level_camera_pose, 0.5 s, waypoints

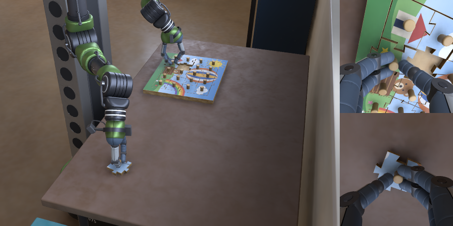R -156 822 915, 0 100 0, 5 0 100, 6, tips 0 -12 145, 12 10 147, -12 10 147. L 14 809 1540, 6 100 -1, 100 -6 -3, 5, tips 0 11 146, 12 -11 146, -12 -12 146. Base. Camera 852, 0 58 82, 100 0 0
R461705479500600500505500600006t500500500i500500500m500500500 L504702635506600499600494497005t500500500i500500500m500500500 B500500500

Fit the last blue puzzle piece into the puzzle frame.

R464694481500600500511500599002t500501499i500499499m500498500 L504704635506600498600494497006t500501500i500499500m500499500
